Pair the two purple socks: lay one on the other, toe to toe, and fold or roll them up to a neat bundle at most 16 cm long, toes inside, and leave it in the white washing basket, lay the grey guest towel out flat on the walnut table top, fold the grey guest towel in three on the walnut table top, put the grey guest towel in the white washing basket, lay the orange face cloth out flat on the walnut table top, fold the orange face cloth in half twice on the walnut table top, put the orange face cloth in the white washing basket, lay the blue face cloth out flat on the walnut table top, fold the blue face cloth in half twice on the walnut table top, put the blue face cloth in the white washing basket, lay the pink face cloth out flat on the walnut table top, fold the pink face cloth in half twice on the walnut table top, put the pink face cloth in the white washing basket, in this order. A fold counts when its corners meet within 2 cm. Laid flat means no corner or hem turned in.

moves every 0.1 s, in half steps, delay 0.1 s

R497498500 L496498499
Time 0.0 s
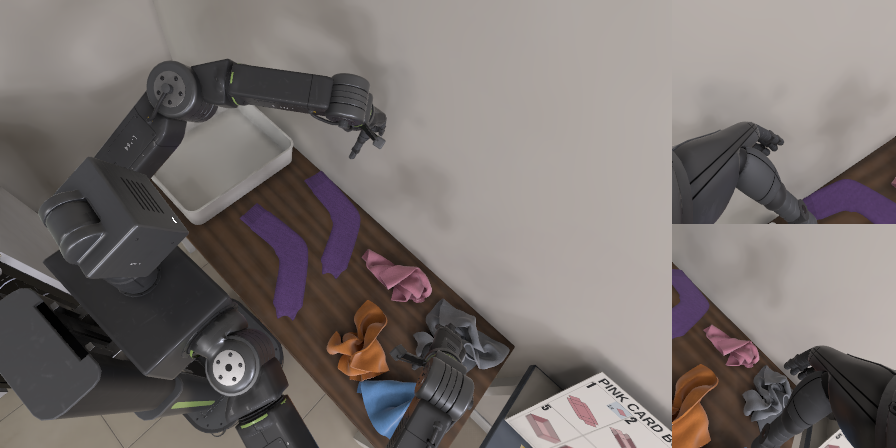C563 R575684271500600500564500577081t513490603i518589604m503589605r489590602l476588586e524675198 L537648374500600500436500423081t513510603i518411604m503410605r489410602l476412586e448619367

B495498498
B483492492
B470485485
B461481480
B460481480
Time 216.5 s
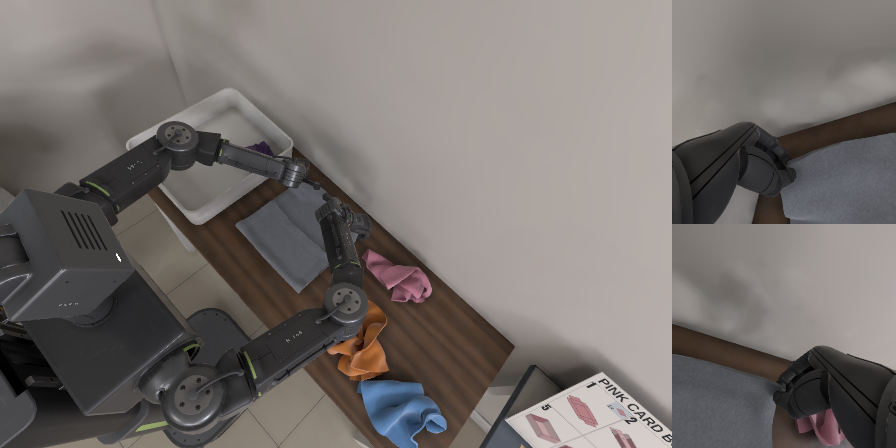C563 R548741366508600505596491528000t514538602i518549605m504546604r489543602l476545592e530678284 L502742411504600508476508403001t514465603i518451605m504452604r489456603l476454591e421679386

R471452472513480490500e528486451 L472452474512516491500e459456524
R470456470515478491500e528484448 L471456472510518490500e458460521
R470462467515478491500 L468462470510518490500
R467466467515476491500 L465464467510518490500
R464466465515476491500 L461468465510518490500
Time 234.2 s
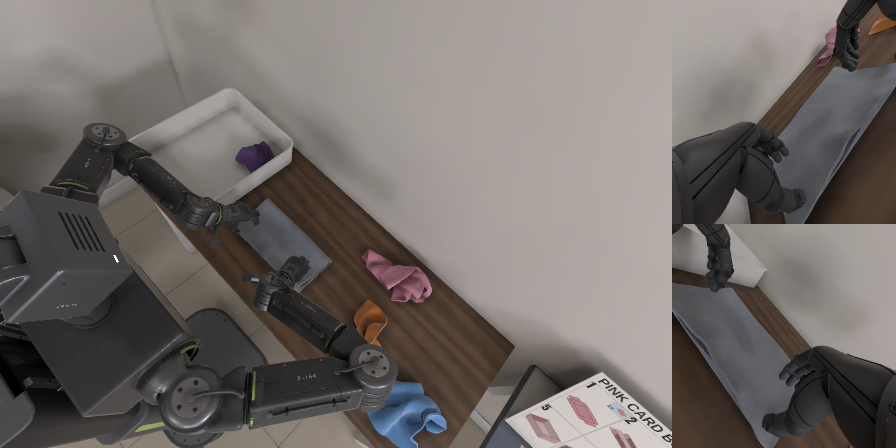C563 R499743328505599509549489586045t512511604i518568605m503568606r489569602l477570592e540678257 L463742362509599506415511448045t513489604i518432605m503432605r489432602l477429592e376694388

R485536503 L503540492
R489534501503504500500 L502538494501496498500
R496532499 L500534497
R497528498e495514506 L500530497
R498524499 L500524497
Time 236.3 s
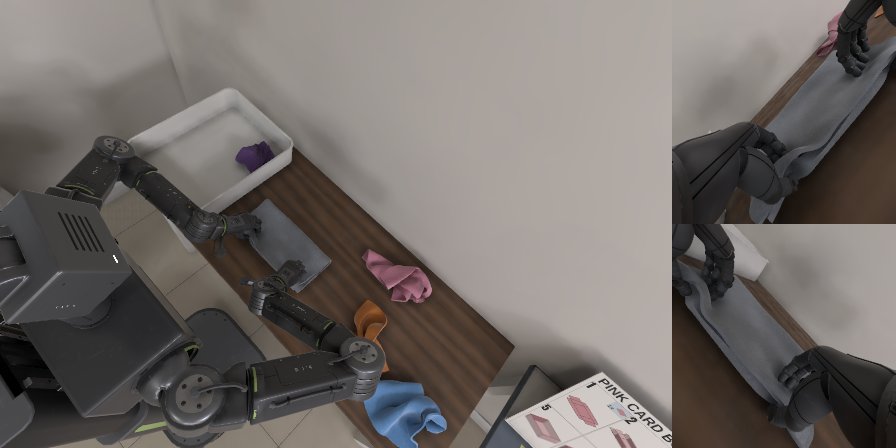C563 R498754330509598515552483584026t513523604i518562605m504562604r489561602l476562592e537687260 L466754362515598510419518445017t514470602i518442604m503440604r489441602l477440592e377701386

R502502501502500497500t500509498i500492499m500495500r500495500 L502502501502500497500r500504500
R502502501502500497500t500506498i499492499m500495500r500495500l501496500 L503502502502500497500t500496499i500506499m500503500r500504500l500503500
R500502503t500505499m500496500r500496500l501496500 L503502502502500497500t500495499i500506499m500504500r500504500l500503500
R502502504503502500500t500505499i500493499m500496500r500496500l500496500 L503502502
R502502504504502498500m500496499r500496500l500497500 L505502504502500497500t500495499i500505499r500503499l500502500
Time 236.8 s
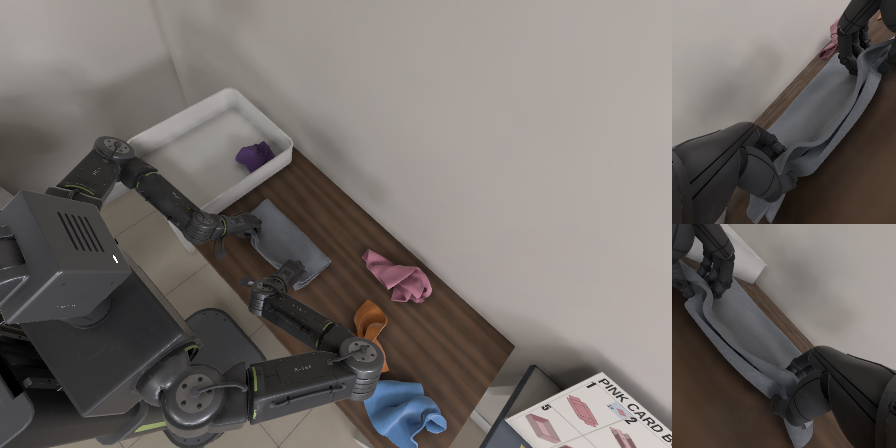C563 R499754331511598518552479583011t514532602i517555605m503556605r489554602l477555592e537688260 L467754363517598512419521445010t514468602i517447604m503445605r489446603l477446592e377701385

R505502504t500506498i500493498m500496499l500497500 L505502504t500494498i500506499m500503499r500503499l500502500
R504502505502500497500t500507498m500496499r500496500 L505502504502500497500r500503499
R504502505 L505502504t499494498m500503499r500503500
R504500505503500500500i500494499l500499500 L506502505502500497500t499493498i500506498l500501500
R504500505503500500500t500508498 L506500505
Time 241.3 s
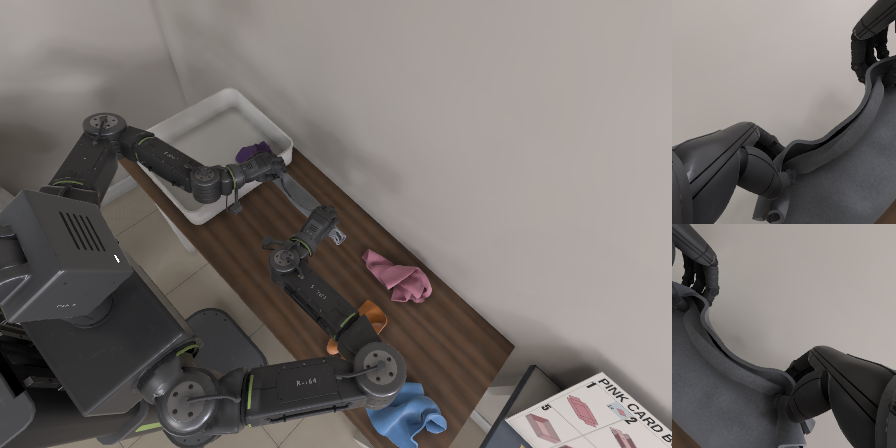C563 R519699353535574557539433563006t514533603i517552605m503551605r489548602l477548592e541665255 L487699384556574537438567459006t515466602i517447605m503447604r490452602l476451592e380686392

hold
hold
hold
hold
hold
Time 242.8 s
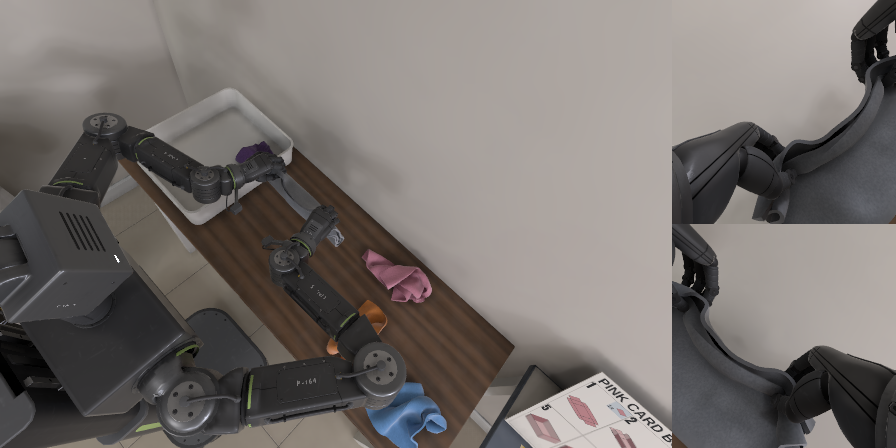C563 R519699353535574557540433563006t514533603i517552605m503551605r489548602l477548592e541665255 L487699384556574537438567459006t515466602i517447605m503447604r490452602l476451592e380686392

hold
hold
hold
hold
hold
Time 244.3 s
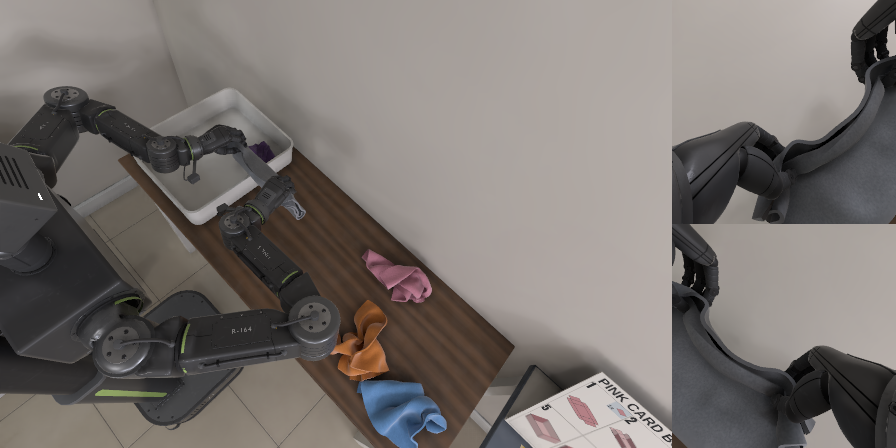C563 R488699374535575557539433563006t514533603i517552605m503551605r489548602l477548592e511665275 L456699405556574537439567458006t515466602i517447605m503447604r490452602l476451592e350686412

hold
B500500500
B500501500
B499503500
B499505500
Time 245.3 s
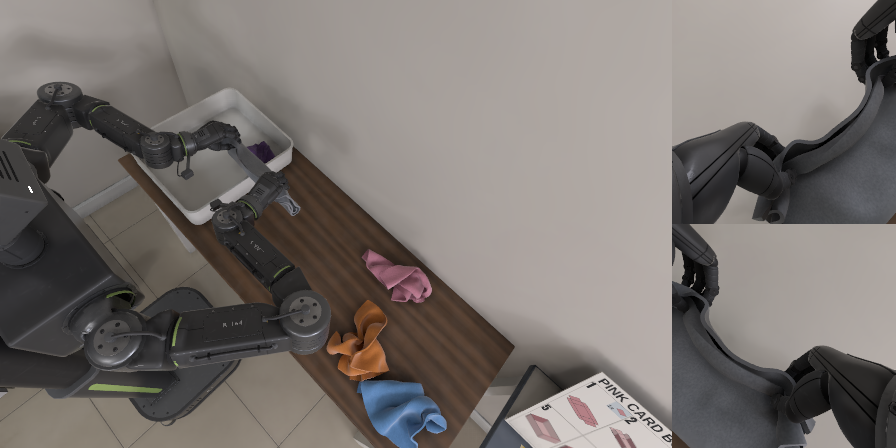C563 R485699376535574557539433563006t514533603i517552605m503551605r489548602l477548592e507665278 L453699407555574538438567458006t515466602i517447605m503447604r490452602l476451592e346686414

B499509500
R498498499 B498509500
B498509500
B498510500
B498511500
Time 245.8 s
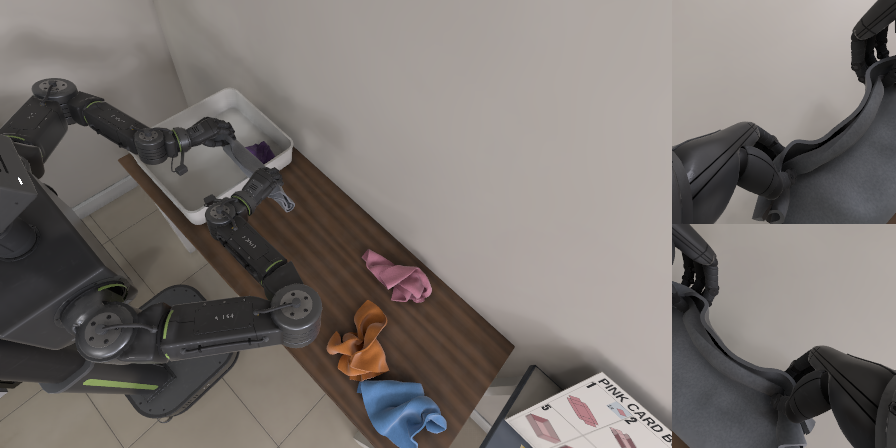C563 R481699378535574557539433563006t514533603i517552605m503551605r489548602l477548592e503665281 L449699409556574538438567458006t515466602i517447605m503447604r490452602l476451592e342686417

B498511500
B499510500
B499510500
B498511500
B498511500
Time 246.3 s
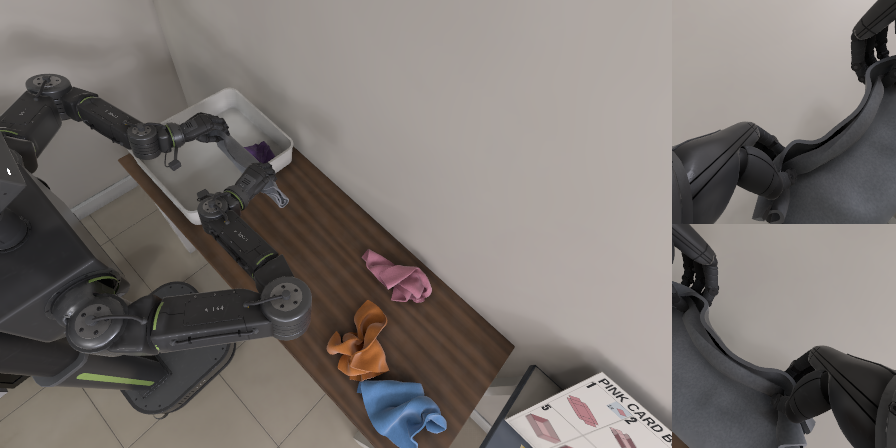C563 R476699382535575557539433563006t514533603i517552605m503551605r489548602l477548592e498665284 L444699413555574538438567458006t515466602i517447605m503447604r490452602l476451592e337686421

B498510500
B498510500
B498510500
B499510500
B499509500
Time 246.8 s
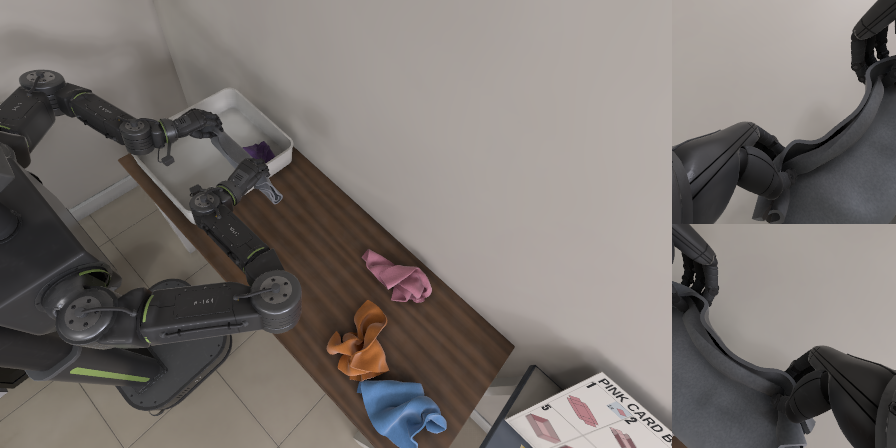C563 R471699385535574557539433563006t514533603i517552605m503551605r489548602l477548592e494665287 L439699416556574538438567458006t515466602i517447605m503447604r490452602l476451592e332686424

B499508500
B498508500
B498507500
B499506500
B499506500
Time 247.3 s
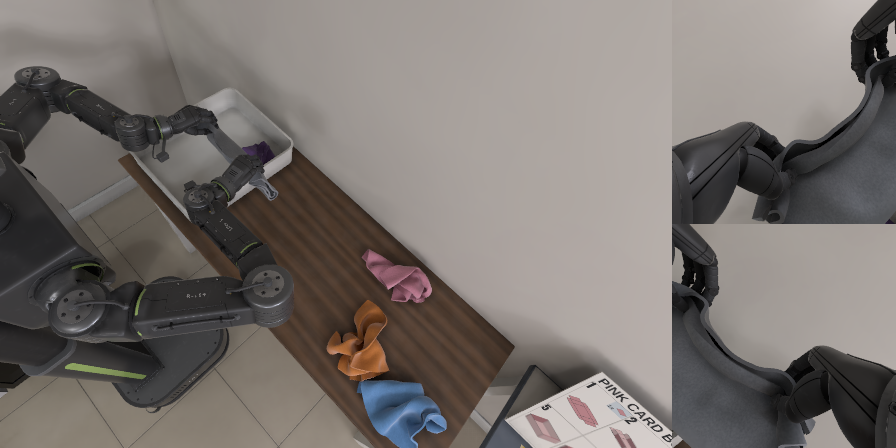C563 R467699387535574557539433563006t514533603i517552605m503551605r489548602l477548592e490665290 L436699418556574538439567458006t515466602i517447605m503447604r490452602l476451592e329686426

B499505500
B500504500
B500503501
hold
B500501500
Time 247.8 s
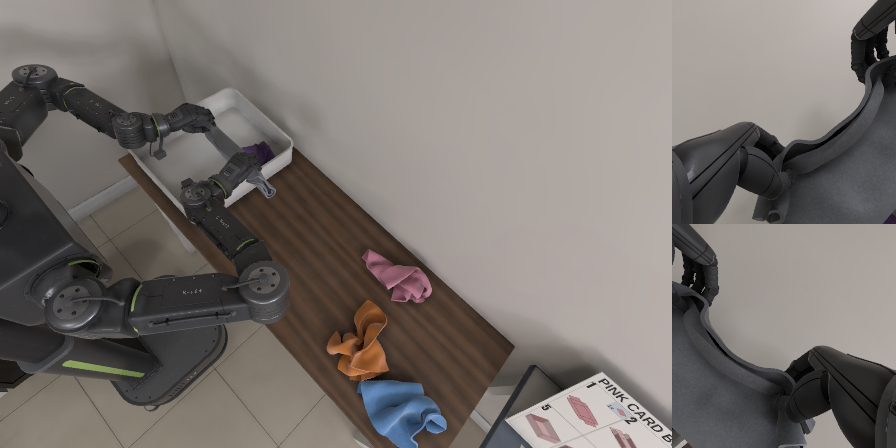C563 R466699389535575557539433563006t514533603i517552605m503551605r489548602l477548592e489665291 L434699420555574538439567458006t515466602i517447605m503447604r490452602l476451592e327686427

hold
hold
hold
hold
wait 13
R491498508 L491498508
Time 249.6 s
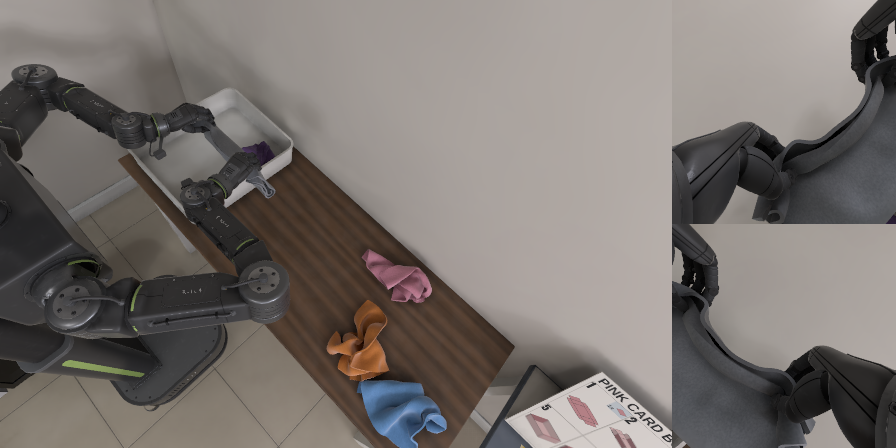C563 R466699389535574557539433563006t514533603i517552605m503551605r489548602l477548592e488665291 L434699420555574538439567458006t515466602i517447605m503447604r490452602l476451592e327686427

R481498521 L481498521
R466500540500498500500 L466498540
R456500557e481502576 L455500558499500502500
R448500566498496499500e476498586 L447500568
R448498571497496500500e474500586 L448500571499500502500
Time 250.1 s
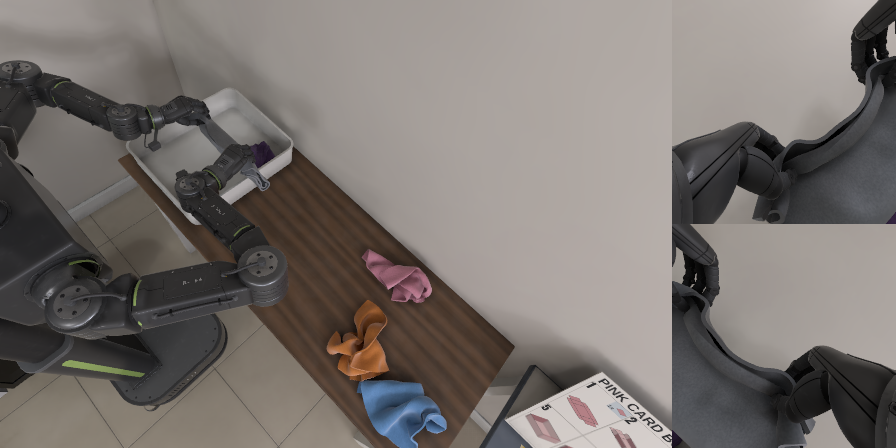C563 R458699400534575557538434564006t514533603i517552605m503551605r489548602l477548592e486666303 L426699431555575537438566458006t515466602i517447605m503447604r490452602l476451592e316682426

R451498566e471504579 L451500566499500502500
R456500562499498502500e472504572 L458498561499500502500
R461502556499498502500e471504563 L461500556498500503500
R465504551498498503500e470504558 L467504553498500503500
R470516548e468510551 L471518551499500504500
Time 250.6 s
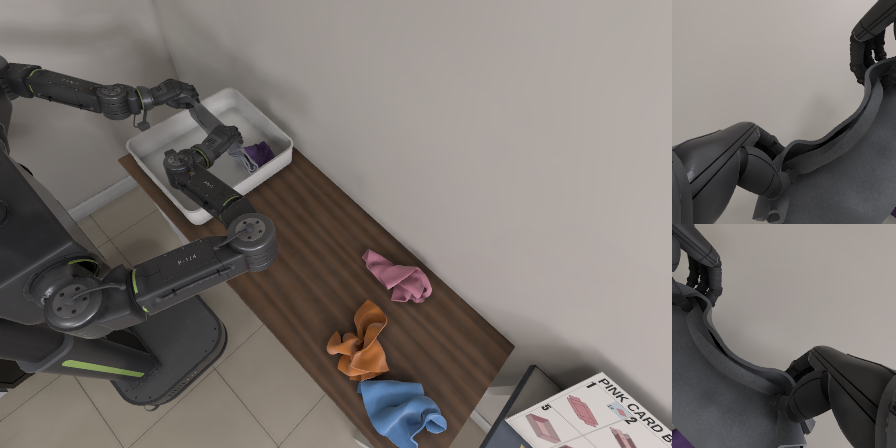C563 R450700413532577556538436566006t514533603i517552605m503551605r489548602l477548592e479666319 L418700443554577536437564457006t515466602i517447605m503447604r490452602l476451592e304677422

R474532546496500502500 L474532546499500504500
R483546535496500502500 L480546535498500506500
R488556521495500504500 L487554523496500505500
R494564508495500504500 L495562509496498505500
R497568500495500504500e491532508 L499568502495498506500
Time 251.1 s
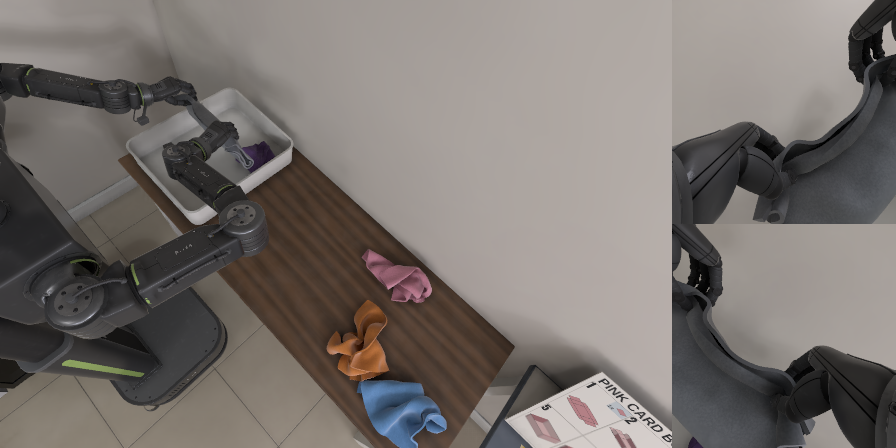C563 R446711420531579552540439569006t514533603i517552605m503551605r489548602l477548592e474672327 L414710451551579534434561456006t515466602i517448605m503447604r490452602l476451592e302678421

R501572498495500504500e491534505 L500572497497500508500
R500572497495500504500e491534505 L500572497497500508500
R498568496494500505500r500498500e492532504 L499568494497500508500
R496562492492500504500 L496562492494500508500
R489554484491500505500 L488554486494500508500
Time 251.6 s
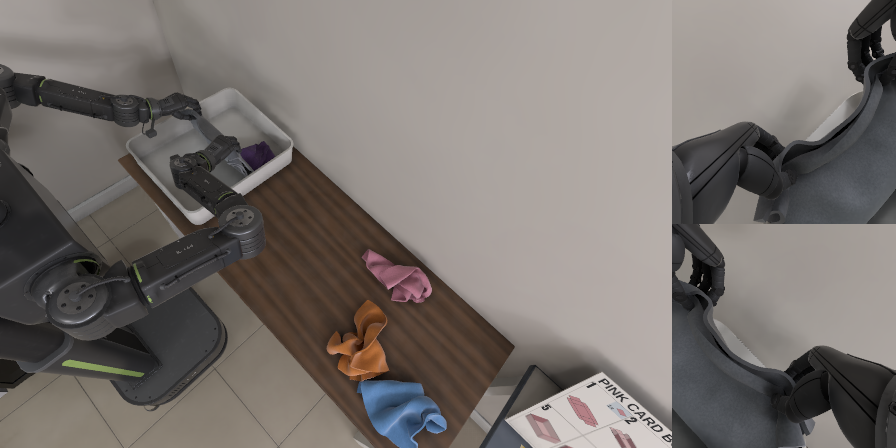C563 R445728420528583548542445572006t514533603i517551605m503551605r489547603l477548592e472680328 L413728451546584531431555453006t515466602i517448605m503447604r490452602l476451592e304684421

R480548477491500505500 L480548477494500511500
R472544468489500507500 L473544469494500511500
R469542465487500507500 L469540465493500512500
R469540465485500509500i500492498e494514501 L469540465492500514500e490492497
R469538468484500511500e496508502 L470538467491500515500
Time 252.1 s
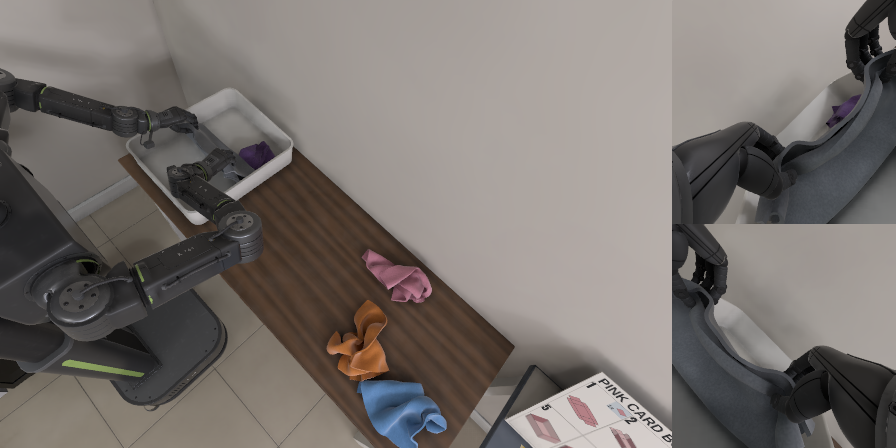C563 R439738413523589540545454577006t514533603i517551605m503551605r489547603l477548592e471685327 L407738444538589526426546451006t515467603i517448605m503448604r490452602l476451592e302685420

R471536469483500509500 L472536468489500517500
R471534469481500511500 L472534468488500519500i500507498
R472532468481500511500t500511496m501496499r500498499l500499500 L472530468488500519500
R473528469481500511500 L473528469488500519500m500503500
R475526470481500511500i500492498 L475528470488500519500
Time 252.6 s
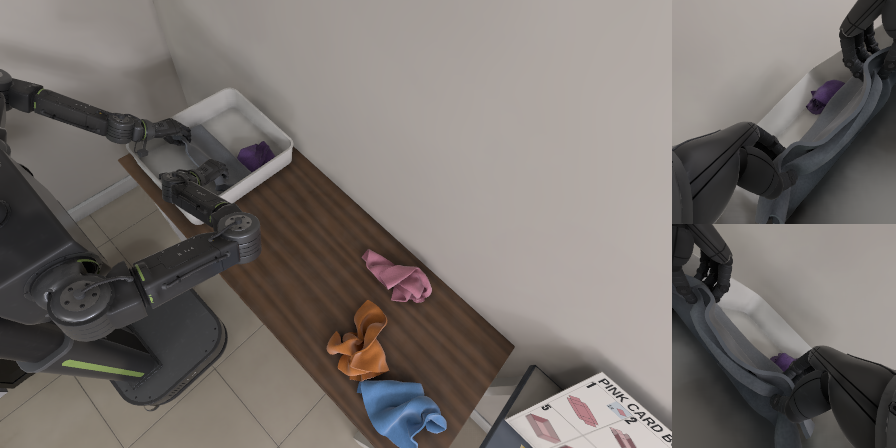C563 R433745407516595528548467582006t514532603i517550605m503550605r489547602l476547592e469687328 L401745438527594519422533447006t515467603i518449605m503448604r490452602l476451592e301683420

R475526473483500509500t500512496 L477526472488500516500
R477524474485500509500m500496499e495504504 L475524473489500514500t500490496i500507498m500503499r500501500l500501500
R478520476485500509500t500513495r501498500l500499500 L478520476492500514500
R482514481489500507500i500492497 L483514479493500512500
R487508485492498504500t500514495m500496498r500497499 L489510484495500509500
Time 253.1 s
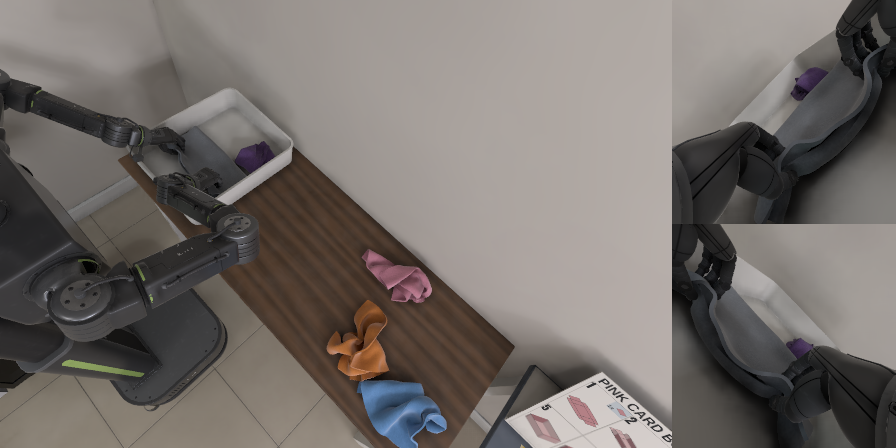C563 R428751402510598517549480585006t515531604i518549605m503550605r490546603l476546592e468689328 L396750433516598511419520445006t515468603i518450605m503449604r490453602l476451592e300683419

L495504491496500505500
Rr500498499 Lr500501500
R500500497499500502500
L500498497
hold
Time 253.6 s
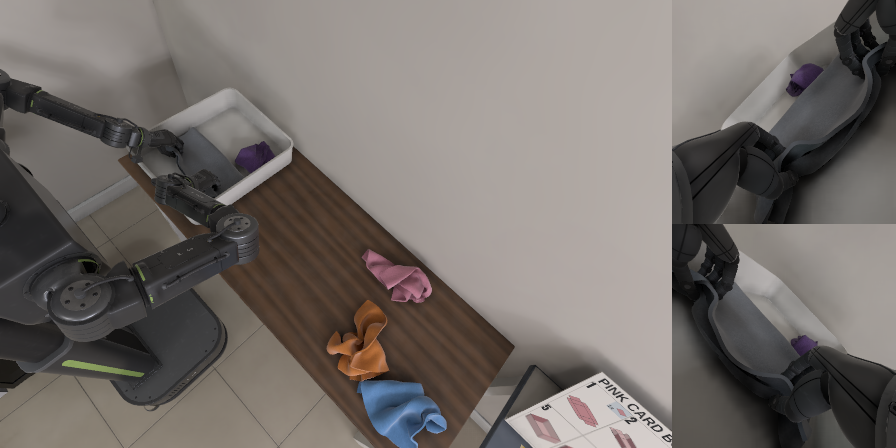C563 R427751401509599515549483585006t515531604i518549605m503549605r489546603l476546592e468689328 L395751432514598510418517445006t515468603i518450605m503449604r490453603l476451592e300682419

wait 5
L501498496
R498500496 L499498494t500490496
R498498493499500502500t499510496i499495498m500498499r500501500l500502500 L496500495499500502500t499493498i499505499m500502500r500499500l500499500
R496498492t498502499i499500499m500501500r500504500l500505500 L495500494t498502500i500499500m500498500r500495500l500495500
R496498492496500502500t498492500i500507500m500507500r501507499l501509500 L493498492498500503500t498509501i500494501m500494501r500493499l500492500
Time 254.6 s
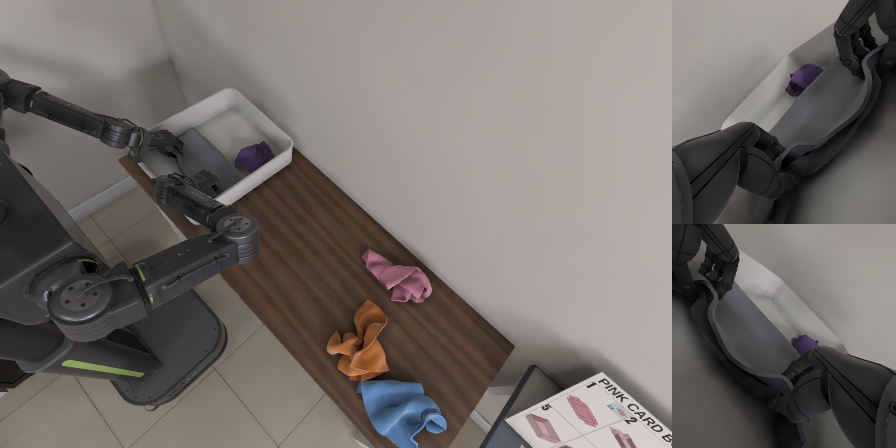C563 R426751400508599514549484586007t514530604i517550605m503550605r489548603l476548592e468689328 L394751431514599509418517445008t514469604i518450605m503449605r490451603l476450592e300682419

R495500491t498496500i500503500m500502500l500506500 L493498492498500503500t498506501i500496501m500497501r500494500l500494500
R495498491496500502500t498491500i500508500m501507500r500509500l500509500 L492498494499500504500t499511501i500492501m500493501r500491500l500492500
R496498492t499496500i500503500m500503500r500505500l500505500 L494498495499500504500t500504500i500498500m500498500r500496500l501497500
R497498490t500492500i500507500m500507500r500508500l500509500 L494498495t500507500i500494500m500494500r500493500l501493500
R497498490499500502500t500497500i500502500m500502500r500503500l500504500 L495498494498500503500t500501500i500499500m500500499r500499500l500498500
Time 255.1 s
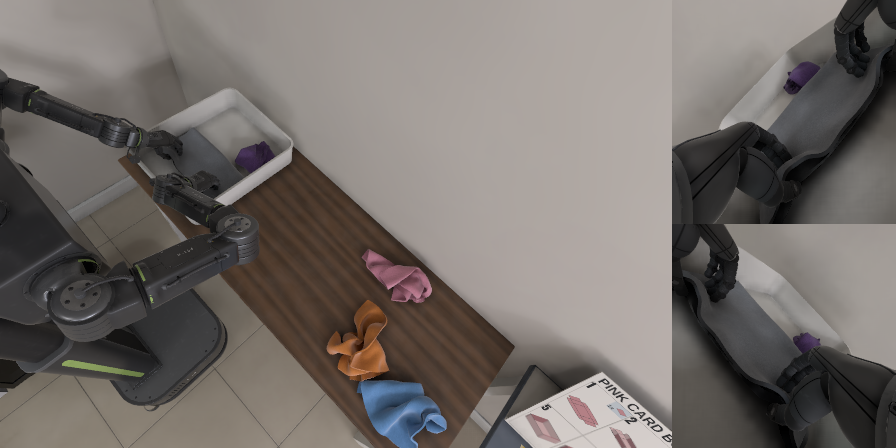C563 R425751399507599512549486586025t512521604i518558605m503558605r490558602l477560592e469689328 L393751430511599508418514444026t513480604i518442606m503441606r489441602l477440592e299682419

R496498492496500502500t500493500i500507500m500507500r500507500l500507500 L495498494t500505500i500494500m500495500r500494500l500494500
R498498493t500498500i500503500m500503500r500503500l500502500 L495498494t500501500i500498500m500499500r500499500l500498500
R498498493t500493500i500507500m500507500r500507500l500506500 L495498494499500502500t500506500i500494500m500493500r500494500l500494500
R498498493t500497500i500502500m500502500r500502500l500502500 L495498494t500502500i500499500m500498500r500499500l500499500
R496498492499500502500t500493500i500507500m500507500r500507500l500507500 L495496494499500502500t500507500i500494500m500494500r500494500l500495500
